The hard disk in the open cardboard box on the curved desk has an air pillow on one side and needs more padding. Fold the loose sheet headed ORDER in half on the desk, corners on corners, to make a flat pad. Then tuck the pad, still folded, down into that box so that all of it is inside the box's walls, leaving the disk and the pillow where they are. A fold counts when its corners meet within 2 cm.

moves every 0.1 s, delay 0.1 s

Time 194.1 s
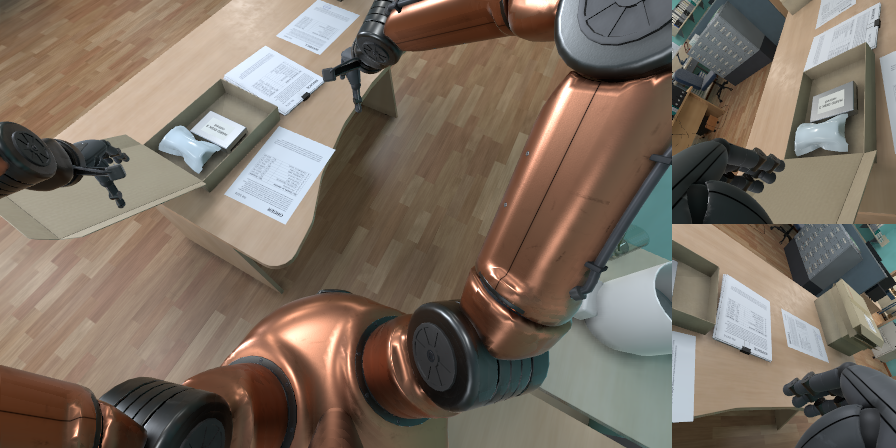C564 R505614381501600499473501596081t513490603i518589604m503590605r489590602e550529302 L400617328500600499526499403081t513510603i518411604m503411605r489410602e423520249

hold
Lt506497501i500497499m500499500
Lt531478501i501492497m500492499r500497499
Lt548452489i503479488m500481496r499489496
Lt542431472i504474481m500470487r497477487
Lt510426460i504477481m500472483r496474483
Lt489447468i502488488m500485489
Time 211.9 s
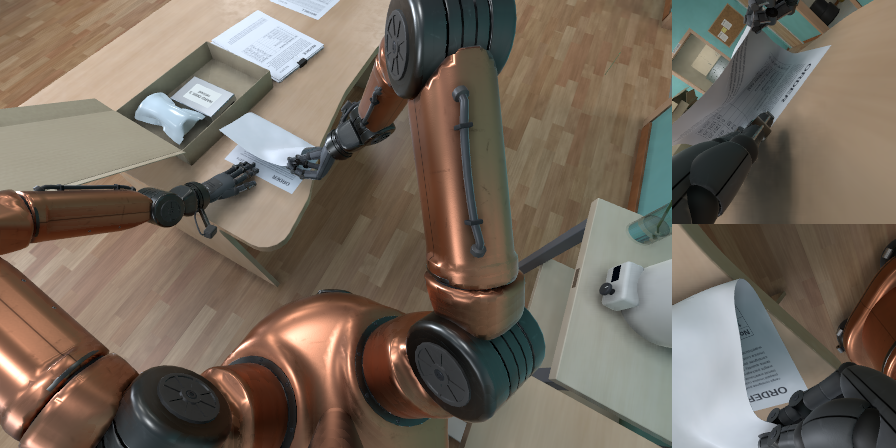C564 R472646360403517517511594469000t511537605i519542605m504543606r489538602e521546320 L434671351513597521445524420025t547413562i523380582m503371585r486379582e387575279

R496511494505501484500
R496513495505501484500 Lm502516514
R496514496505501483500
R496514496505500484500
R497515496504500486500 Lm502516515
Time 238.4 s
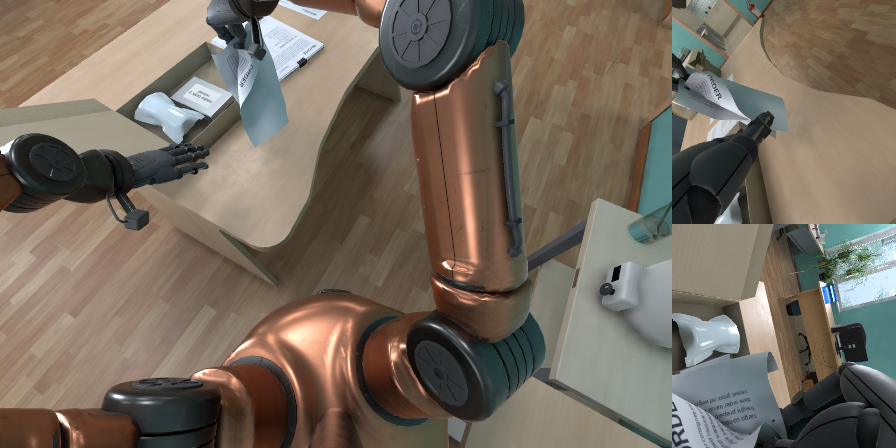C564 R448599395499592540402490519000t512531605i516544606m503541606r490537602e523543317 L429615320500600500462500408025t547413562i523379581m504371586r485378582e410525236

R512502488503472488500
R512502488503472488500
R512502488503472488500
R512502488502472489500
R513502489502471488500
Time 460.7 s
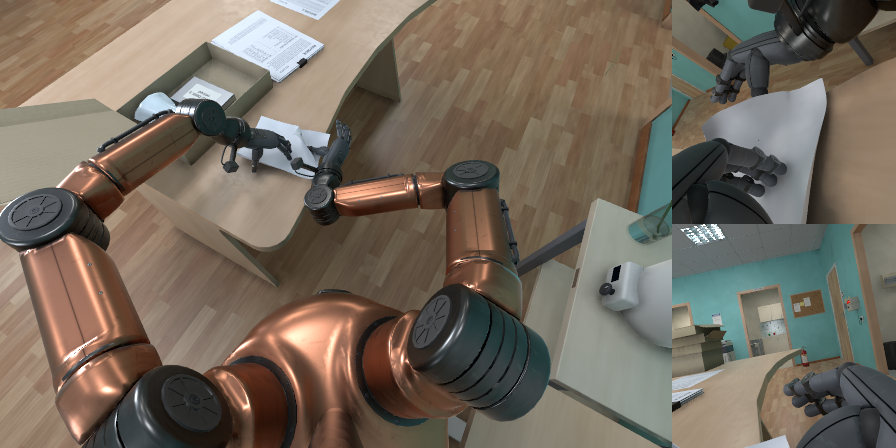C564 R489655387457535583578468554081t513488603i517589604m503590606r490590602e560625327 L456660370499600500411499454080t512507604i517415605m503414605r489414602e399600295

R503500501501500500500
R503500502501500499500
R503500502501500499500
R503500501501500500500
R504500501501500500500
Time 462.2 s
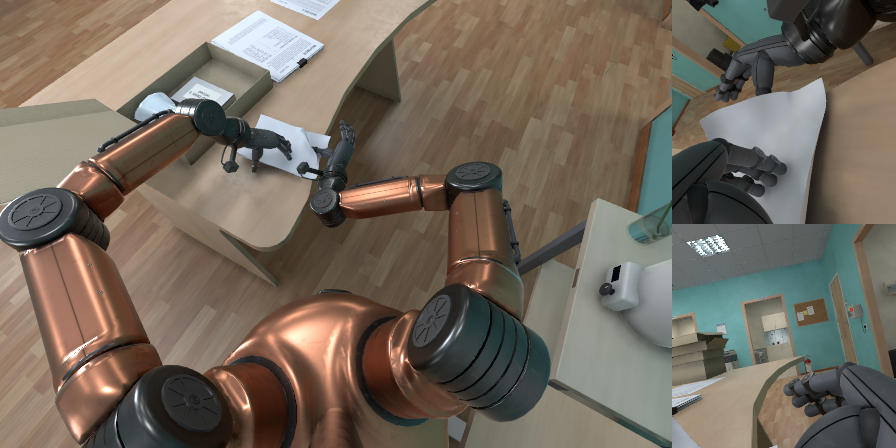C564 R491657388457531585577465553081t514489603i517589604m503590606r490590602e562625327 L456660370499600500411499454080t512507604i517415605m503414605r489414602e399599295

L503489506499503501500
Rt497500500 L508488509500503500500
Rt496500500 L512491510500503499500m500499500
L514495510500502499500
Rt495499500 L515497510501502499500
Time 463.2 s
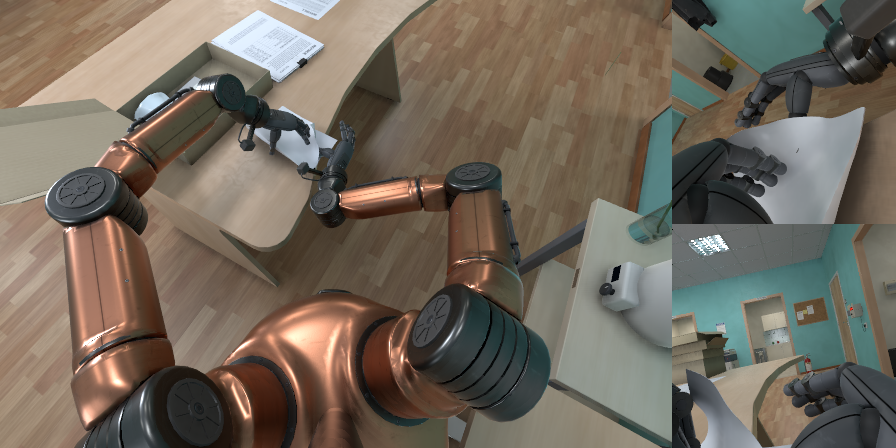C564 R491657388457531584577465553081t515490603i517589604m503590606r490590602e562625327 L468655380502600501408502462080t512507604i517415605m503414605r489414602e411599304

L511503505501499498500
L510504505
Rt493498499 L510505504500499498500
Rt492498499 L508506503501500498500
L504506502501500498500
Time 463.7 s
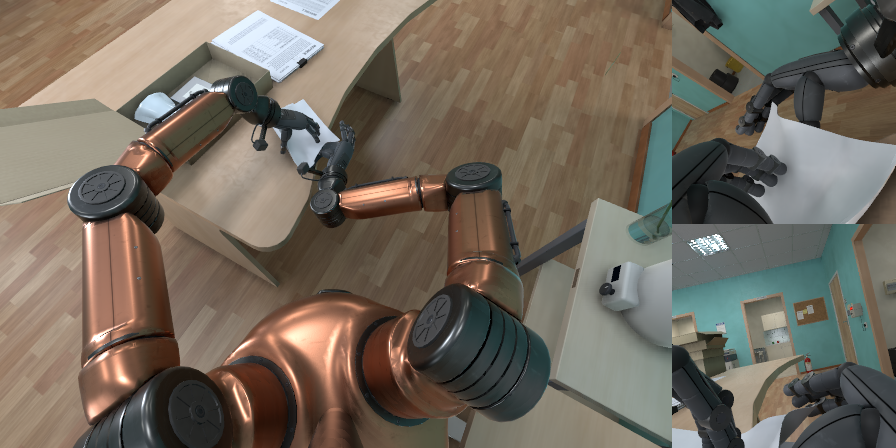C564 R491657388457531584578465553081t514490603i517589604m503590606r490590602e561625327 L474657382505600502408505461080t512507604i517415605m503414605r489414602e416602306

L502506501501500498500
Rt492499499 L501507501501500498500
L501505501
Rt492498499
Lt500497501
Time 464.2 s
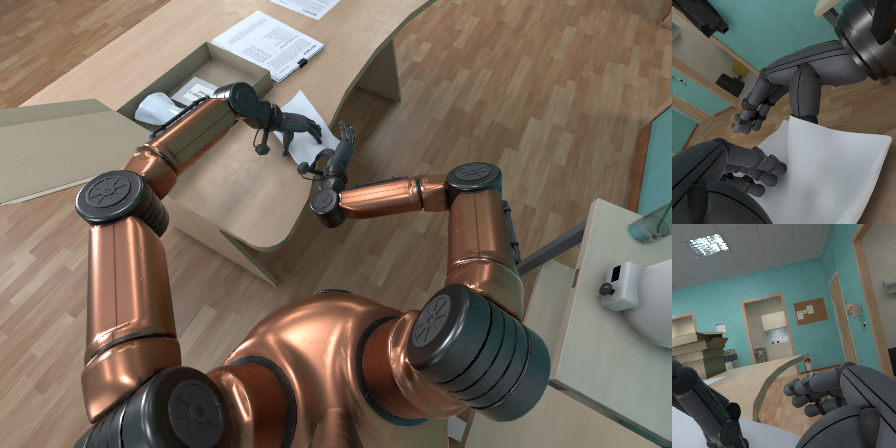C564 R491657388457531584578465553081t514490603i517589604m503590606r490590602e562625327 L475660383508600503408508461081t512509604i518414605m503414605r489414602e417604306

Rt491498498
hold
Lt501496501
hold
Rt491498498
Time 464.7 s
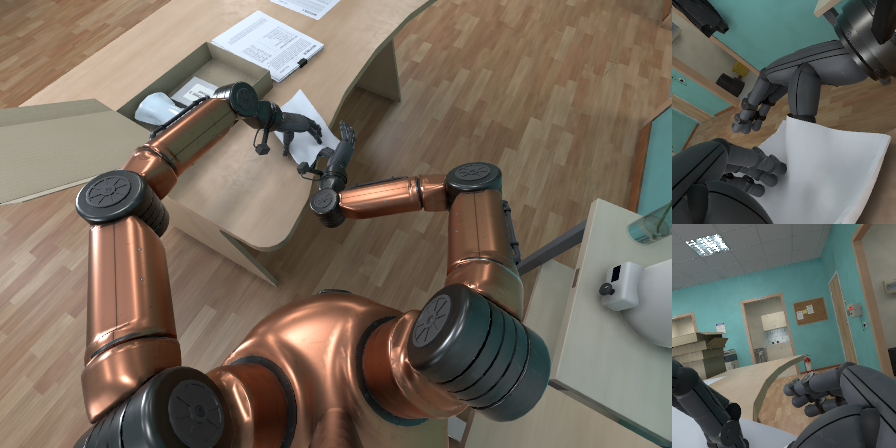C564 R491657388457531585578465553081t513490603i517589604m503590606r490590602e562625327 L475660383508600503408508461081t513508604i518414605m503414605r489414602e417604306

Rt490498498
Lt500497501
hold
Rt490497498 L499498500500500501500
L497495499499500502500e499498500
L497492500498500503500
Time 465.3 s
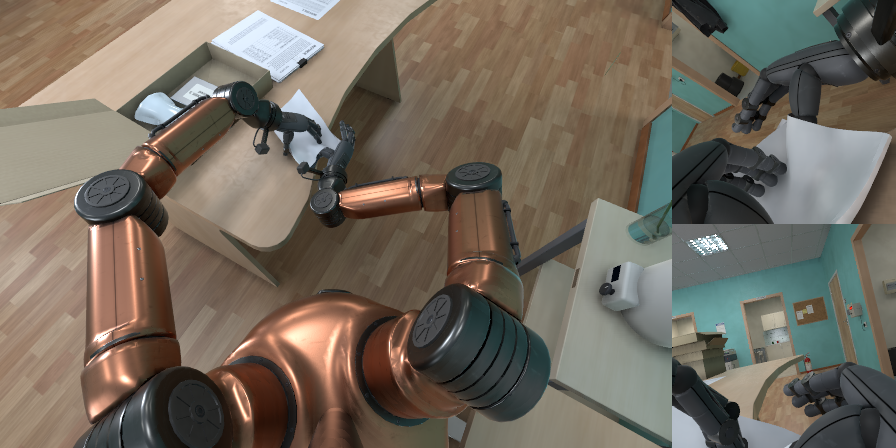C564 R491657388457531585578465553081t513490603i517589604m503590606r490590602e562625327 L475659383507600503408508461079t513506605i518414605m503414605r489414602e417604306

L496491500498500504500t500501500
L497490500498500506500
L499490500497500507500t500502499
L501490501497500508500
L501491501497500508500
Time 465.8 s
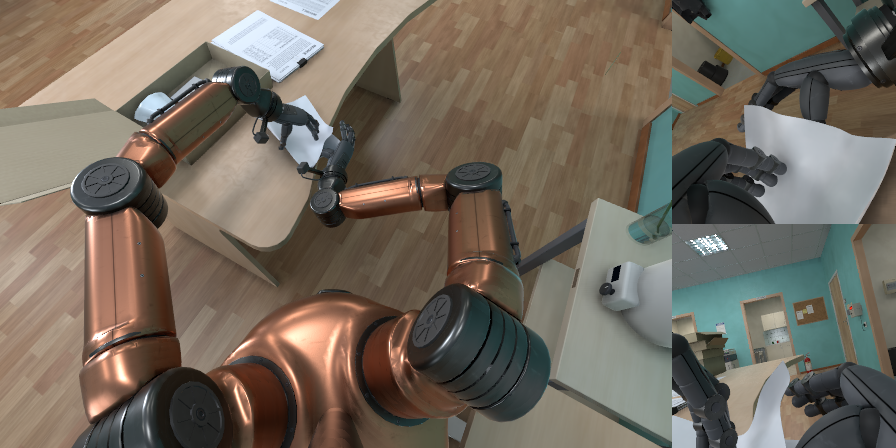C564 R491656388456531584578465553081t513490603i517589604m503590606r490590602e562625327 L473654383498600499408498461080t513506604i517414605m503414605r489414602e419599307

L501494500498500506500
hold
hold
Rt490497497
L500499500
hold
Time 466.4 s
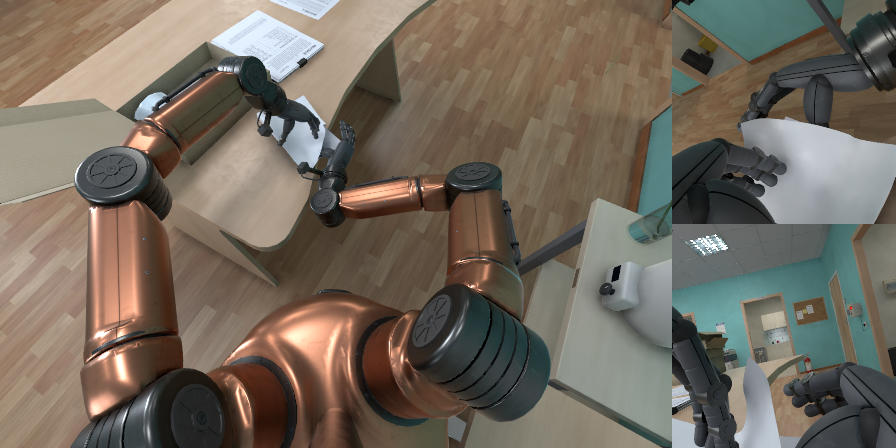C564 R491656388456531584578466553081t513490603i517589604m503590606r490590602e562625327 L473652383490599496409489461080t513507604i517414605m503414605r489414602e422595309

Rt488497497
Lt500498501i500505501m500504500r501505500
R502498499t489497497 L501500499500498499500t500490501i500513500m500511500r501512500
R505494499t490497498 L503501498500495499500t500490500m500512500r500512500
R512493496t493498498 L503500498500494499500t500491499i500509499m500512500r500512500
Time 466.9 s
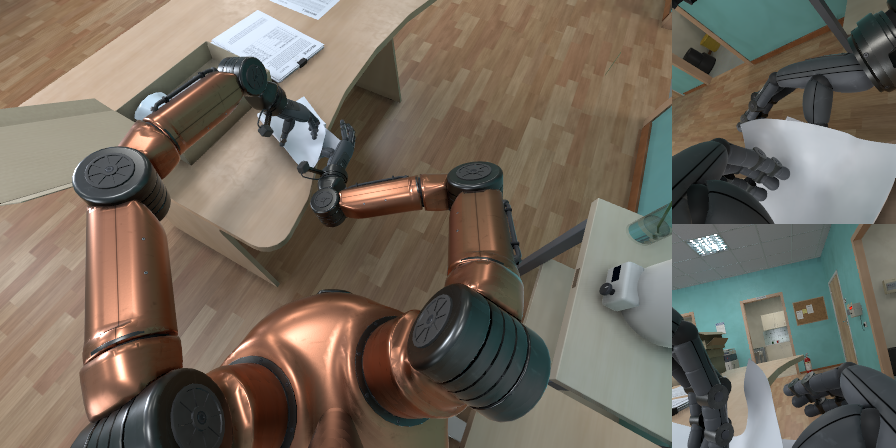C564 R492655387457531584578466553081t509489602i517589604m503590606r490590602e562625327 L473652383491599496409490459065t513501606i517424606m503421605r490422602e422595309

R518494492t497499499 L503499498501494498500t500493499i500511500m500512500r500512500
R523495488t503500500 L503500497501494498500t500490500i500512500m500512500r500512500
R526495486t507502502 L503500497501494499500t500489500i500512500m500512500r500512500
R528494484501500499500t507502502e528494487 L503500497501495499500t500489500i500505500m500506500r500505500
R527494482502499499500e526493487 L503500497501495498500t500490500i500505500m500506500r500505500
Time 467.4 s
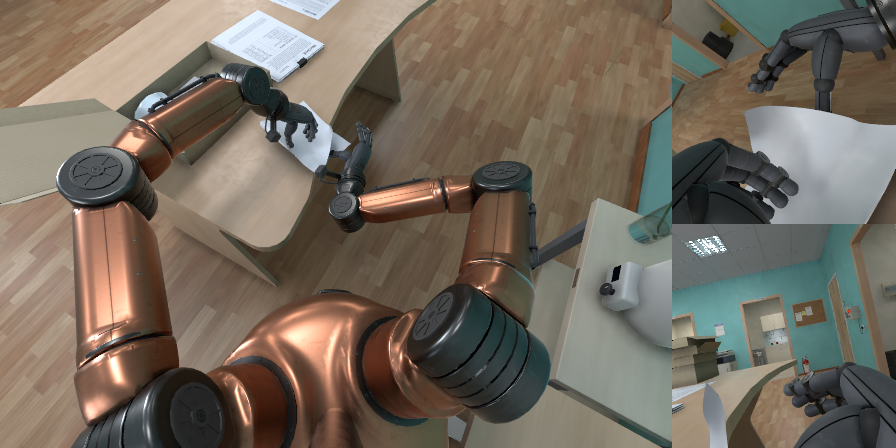C564 R503653382457532584577465553081t509488602i517589604m503590606r490590602e572621324 L475652381493600497414493449034t513486605i517440605m504440606r490440602e418593307

R519498483504496495500t502501501e520490491 L503500498501494498500t500498499m500502499r500506500
R511501485507493490500 L503500498501494499500t501486496i500512497m500507498r500503500
R507502486509492488500 L503500497501494499500t500497499i500502499m500502499
R504503487510492488500 L503500497501494499500t501485496i500507498m500504499
R503503487510492488500 L504500497501495498500t499503501i500497501m500499501
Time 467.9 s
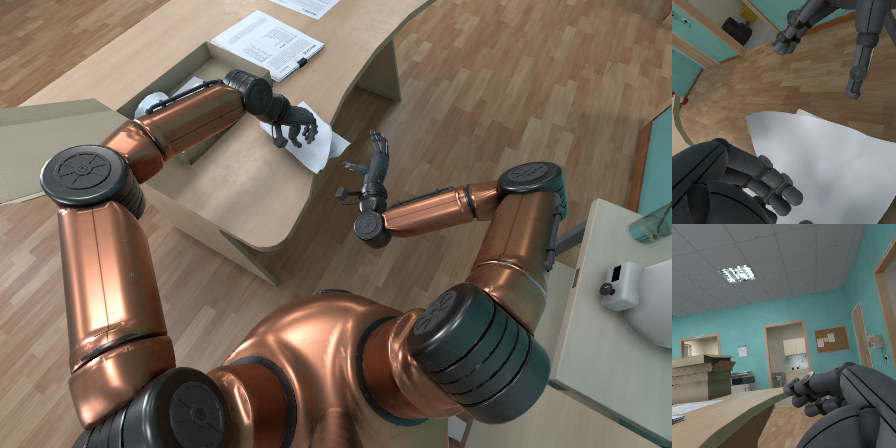C564 R511652373453529583565448555081t512490603i517589604m503590606r490590602e581616319 L477652380496600498420496440015t513474603i517448604m504446604r490445602e416590306

R503503488509492488500 L504501498501495498500t500492498i500505499m500503499e497501499
R504503488509492488500 L503503498501495499500t499507503i500495502m500498501
R503503488509492488500 L504505497501496499500
R503503488509492487500 L503506498501497499500
R504503488509492487500 L502507499
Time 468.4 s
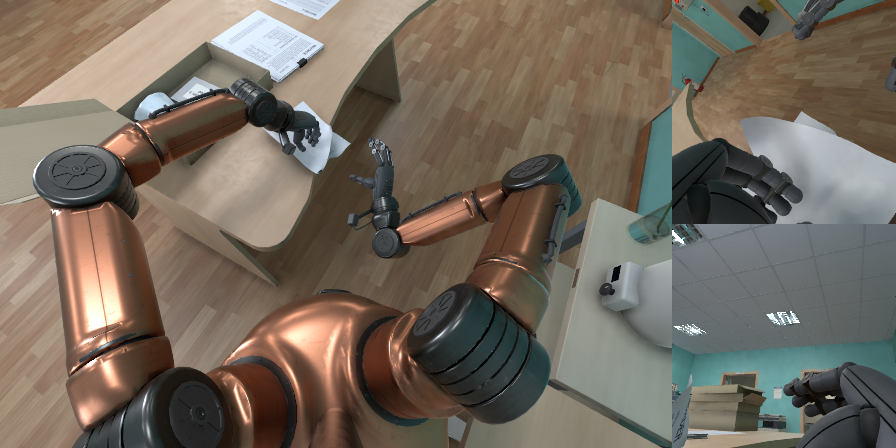C564 R513654367446526580542426552081t512490603i517589604m503590606r490590602e583612320 L479654379499600500426499433017t512475604i517445605m504445605r490444602e414590305

R504503487509491488500 L502508499500499499500
R504502488509491488500 L502508499
R503502488509492488500 L501507499
R503503488509492488500e507495496 L500507500
R504503488509492488500e510499492 L500507500
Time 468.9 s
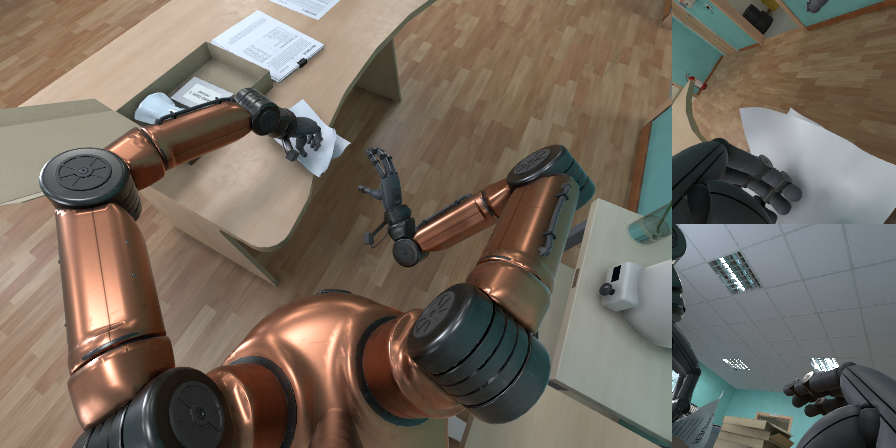C564 R514655360440525576518412543081t512490603i517589604m503590606r490590602e584607320 L480658379500600500427500432019t512477605i517445606m504445605r490444602e414591305

R504503488509492488500e507496495 L501507499
R502502492506495492500e503497498 L500505499
hold
hold
Li500500499
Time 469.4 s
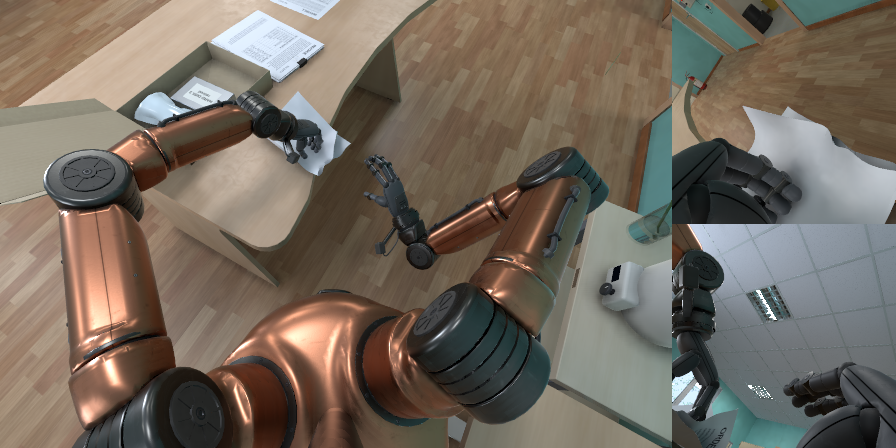C564 R516657356437526573499406533081t512490603i517589604m503590606r490590602e587605318 L480660379500600500427500432020t512477605i517444606m504445605r490444602e415592306

Lt501500499
hold
L500503500t502500500
Li500498500r500503500
Lt501494499i500501500m500502500r500505500
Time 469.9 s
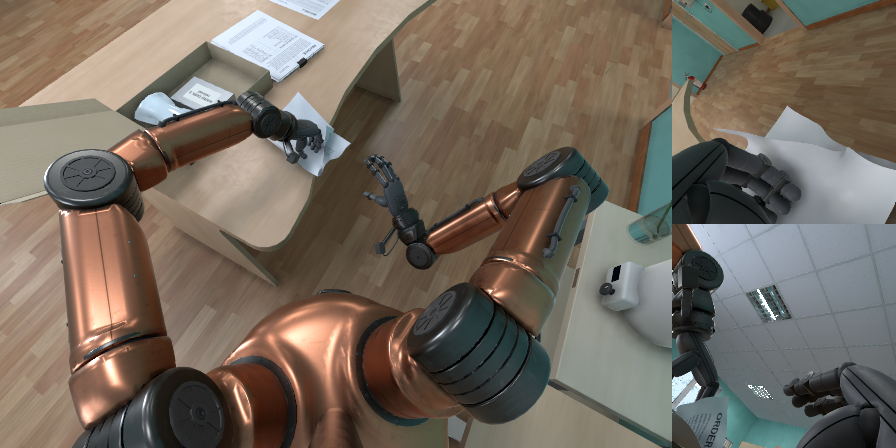C564 R516657356437526573499406533081t512490603i517589604m503590606r490590602e587605318 L480660379500600500427500432020t512477604i517445605m504445605r490444602e415592306

Lt502488497i500505499m500503499r500504500
Lt502485496i500507499m500504499
Lt501489497r500501500
R500499500 Lt500498500i500502500r500502500
Lt499512504i500494502m500495502r500495500
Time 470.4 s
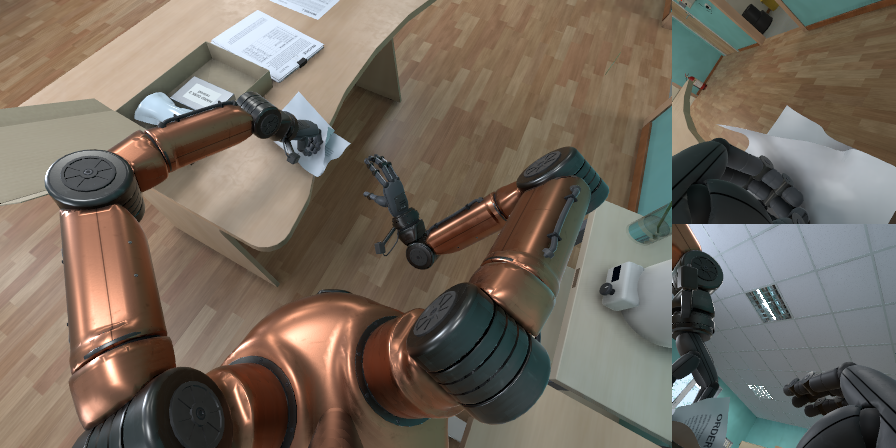C564 R516657356437526573499406533081t512490603i517589604m503590606r490590602e587605318 L480660379500600500427500432002t514464601i517450604m504449604r490449602e415593306

Li500493502
Li500492502m500495501
Lt499507501i500492502m500495501
Lt499507501
Lt499508501i501493501
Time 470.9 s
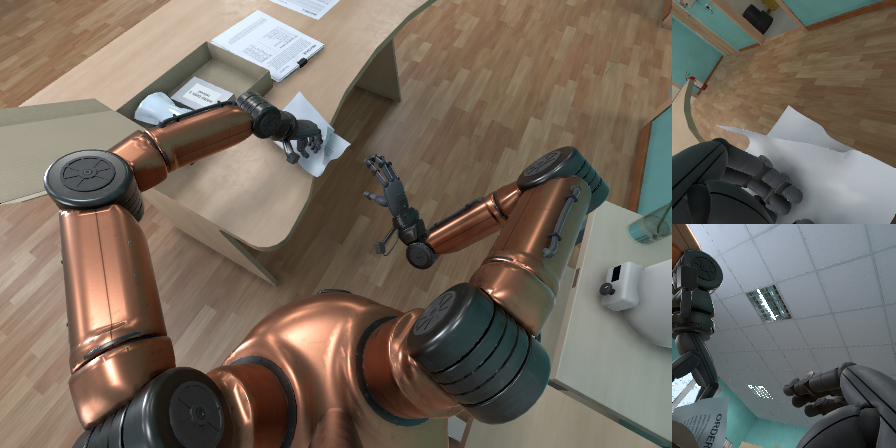C564 R516656356437526573499406533081t512490603i517589604m503590606r490590602e587605318 L480660379500600500427500432015t513473604i517447605m504444605r490444602e415592306

Lt499507501i501493501
Lt499507501i501493501
Lt499507501m499498501
Lt499507501
Li500495501m499499500
Lt500507501
Li500496501m500499500
Lm501501500
L498503500500501500500i500497501
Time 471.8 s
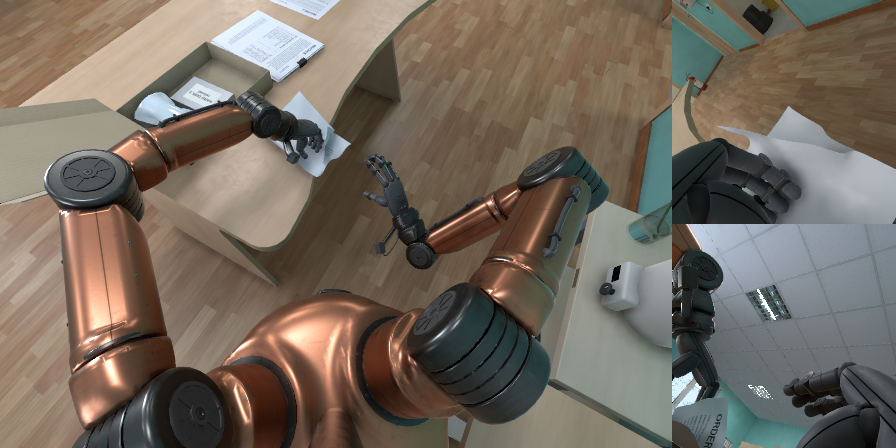C564 R516656356437526573499406533081t512490603i517589604m503590606r490590602e587605318 L480660379500600500427500432021t512477604i518443606m503443605r490444602e415592306

L497503501500505500500
L495503502500509501500m500501500
R500500500 L494503503500510501500t499506501i500497500
L494503503499510500500
L494503503499511500500t498505501
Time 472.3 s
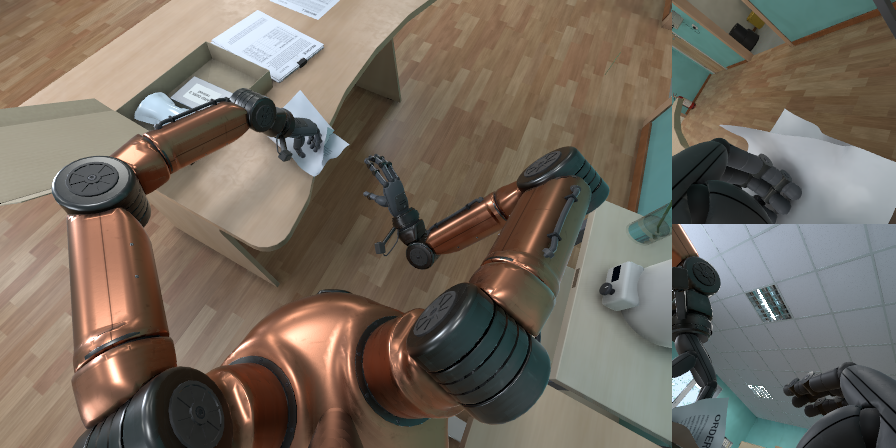C564 R516656356437526573499406533081t512490603i517589604m503590606r490590602e587605318 L478660380500600500419500442022t514478604i518443606m503444605r490444602e415596306

L495503503500511501500t498504501i500498500
L496503504500511501500t497503501
L496503504500511500500i499500500
L496503503500510500500i500501500
L496503502500508500500t497501500i500502500
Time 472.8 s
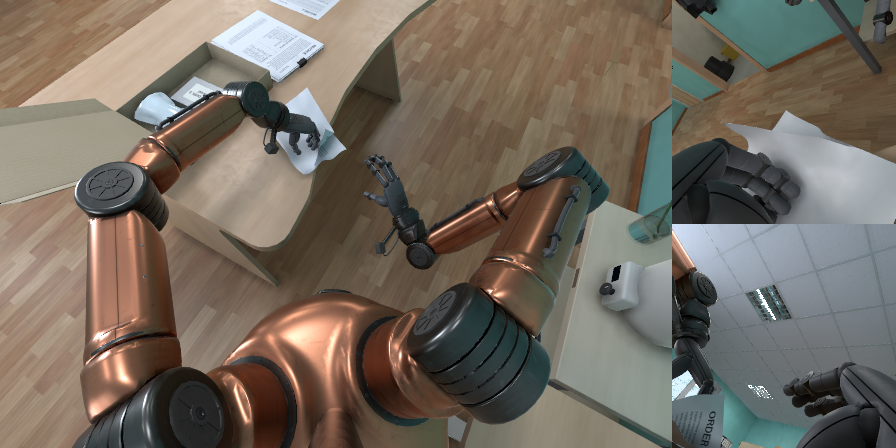C564 R516656356437526573499406533081t512490603i517589604m503590606r490590602e587605318 L476660382500600500409500459024t514479605i517442606m503445605r490444602e418601307

Li500502500
Lt497501500i500502500m500499500
Lt496500500
hold
hold
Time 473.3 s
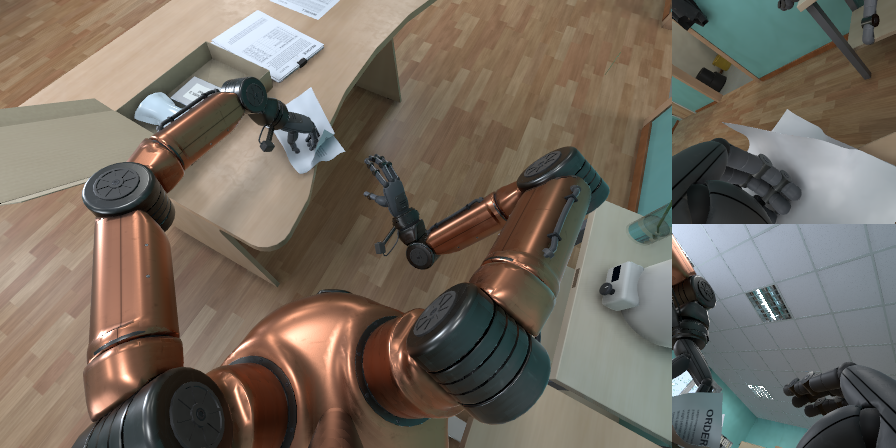C564 R516656356437526573499406533081t512490603i517589604m503590606r490590602e587605318 L476660382500600500407500463023t512479605i518444606m503444605r490444602e420602308

Lt498499500
Lt498499499i500502499
R500500501500499500500t500509501i500495501m500494499r500494500 Lt498505499i500496499m500495500r500494500
R499499504501496499500i500489501m500489499 L501503500501502499500t498519499i500482500m500482500r500482500
R497498507501494498500t500508501i500494501m500490500r500494500 L502503501501503498500t499535498i500471501m500466499r500473500
R497498508501492497500i500496500r500494500 L502502500501503498500t500541494i500473499m500463497r500474501
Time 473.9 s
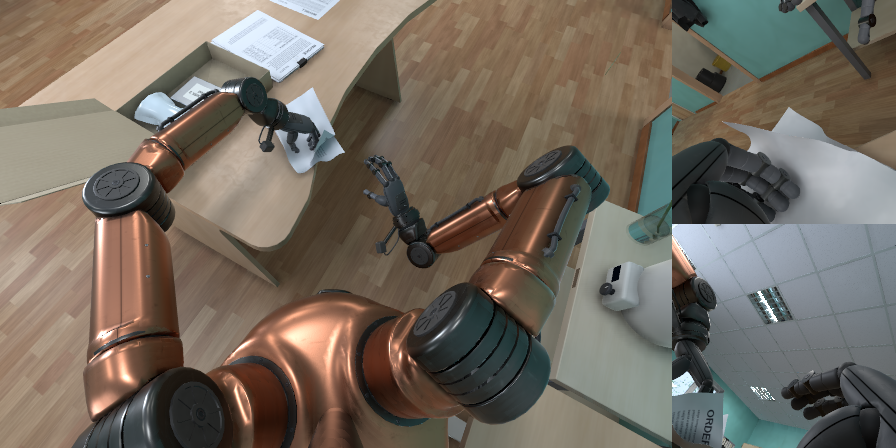C564 R515656356435526571498405532075t513496604i517583605m503584605r490585602e586604318 L476660382500600500407500464030t511481604i518439605m503438605r490438603e420602308

R498498508502492497500t500508501i500497501 L502503499501503497500t501539490i500478497m500478498r500476497
R497498508502492497500t500501500i500498500 L503501500501502496500t502524489i500492497m500495499r500490498
R497497508501492497500t500506500i500498500m500498500 L503499500501502496500t502512493m500503501r500498499
R497497507501492497500t500497500i500500499m500500499 L503499499501503496500t501499500i500498499m500505501
R497498507502492497500t500497500m500501500 L503499499501503496500t501488506m500503501
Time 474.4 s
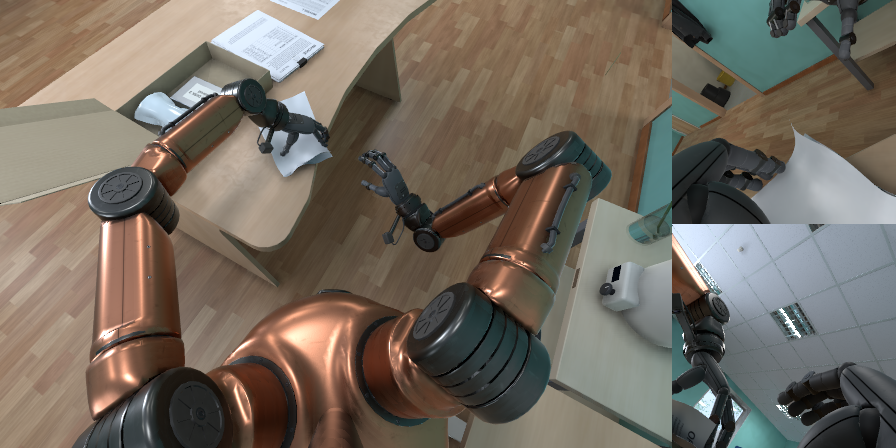C564 R514655360426528562488405529063t513503605i517578606m503578605r490580602e584599321 L478660382506600502405506469081t512525596i517413605m503407604r490408601e420605307

R497498508502492497500m500501500 L504499500501502498500t500486507i500498499
R498497508502492497500 L505499500t500489505
R498497508502492498500 L505501500t500489504
R497498508501492498500 L504501500t500490504
R496498508501492497500 L504502500499501501500t500491503
